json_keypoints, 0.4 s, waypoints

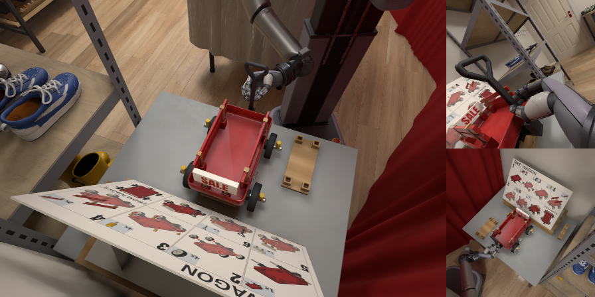R 326 -411 135, 91 -42 -1, -42 -91 -2, 5, tips 13 30 104, 20 47 105, 5 47 105, -8 36 47. Base. Camera 792 -516 653, -51 3 -86, 6 100 0
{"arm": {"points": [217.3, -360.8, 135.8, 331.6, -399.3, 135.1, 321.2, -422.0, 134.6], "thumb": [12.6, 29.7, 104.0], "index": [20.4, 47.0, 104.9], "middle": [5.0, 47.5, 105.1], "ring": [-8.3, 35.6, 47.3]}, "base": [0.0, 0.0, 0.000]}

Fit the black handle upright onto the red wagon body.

{"arm": {"points": [216.8, -360.6, 127.9, 330.0, -401.4, 127.1, 321.7, -419.6, 126.7], "thumb": [14.6, 46.0, 97.6], "index": [17.4, 37.0, 101.9], "middle": [4.6, 39.7, 101.5], "ring": [-8.3, 36.6, 46.3]}}
